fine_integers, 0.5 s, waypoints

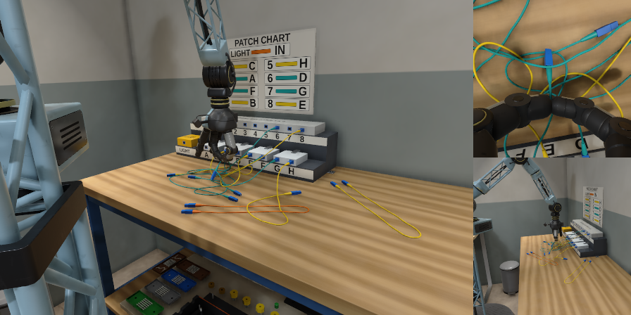R 574 -410 67, 3 1 -100, 91 41 3, 0, tips 0 -11 159, 30 110 169, 0 7 162, -30 111 167. Base. Camera -366 -271 347, 94 -19 -28, -21 -98 -4
57374,-41026,6708,16933,26251,420,0,0,-1135,15931,3034,10993,16877,0,677,16161,-3034,11130,16742,0,0,0

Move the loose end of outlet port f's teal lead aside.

57553,-41562,7564,17155,26202,338,0,0,-511,15563,3034,10013,17434,0,-331,15583,-3034,9723,17506,5,-2,-1
